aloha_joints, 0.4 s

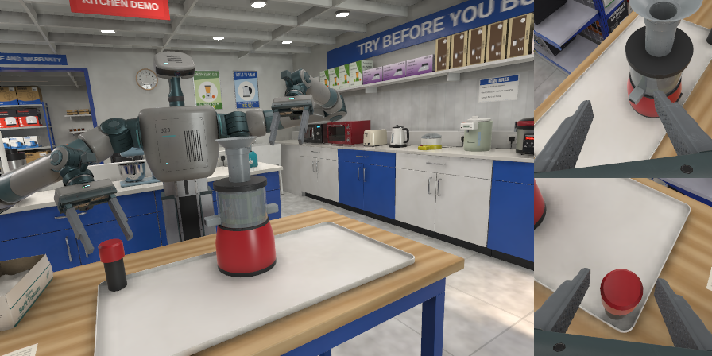R joints 49 56 -47 129 -124 72 30, 607 -213 129, 57 37 -74, 54 -84 0, 82. L joints 114 78 -91 132 -85 61 21, 536 287 329, 56 -43 -71, -61 -79 0, 78. Torso joints 718. Camera 1389 -41 390, -94 29 -19, 30 95 -7
[1.998, 1.357, -1.583, 2.299, -1.492, 1.065, 0.369, 0.61, 0.860, 0.969, -0.824, 2.255, -2.163, 1.254, 0.530, 0.64, 0.718]

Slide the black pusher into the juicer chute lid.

[1.998, 1.357, -1.582, 2.300, -1.492, 1.065, 0.369, 0.61, 0.843, 0.960, -0.832, 2.245, -2.189, 1.240, 0.527, 0.64, 0.718]
